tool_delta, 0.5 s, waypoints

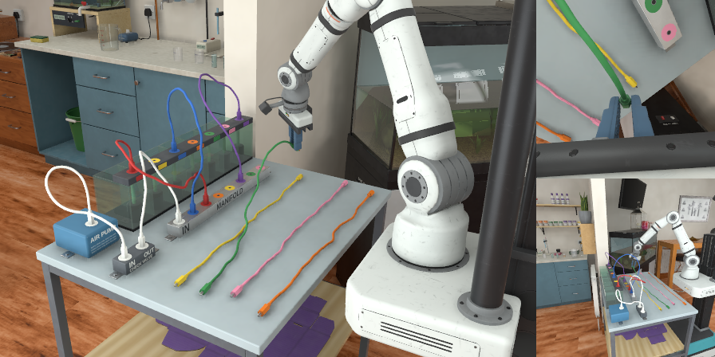R 89 534 1404, 6 96 27, -46 -22 86, 14. Camera 671, 1 42 91, 100 -2 0

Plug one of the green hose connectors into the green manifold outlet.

R548529487502537540486
